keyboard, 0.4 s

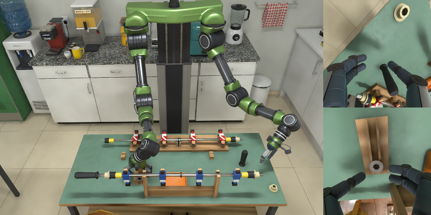R -158 1131 832, 0 100 0, 100 0 -2, 46, tips 0 -32 129, 12 31 131, -12 31 131. L 522 1082 894, -23 97 -3, -73 -19 -66, 48, tips 0 33 145, 12 -32 146, -12 -32 146. Base. Camera 2022, -2 62 78, 100 3 0

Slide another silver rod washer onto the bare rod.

R> a1 f13
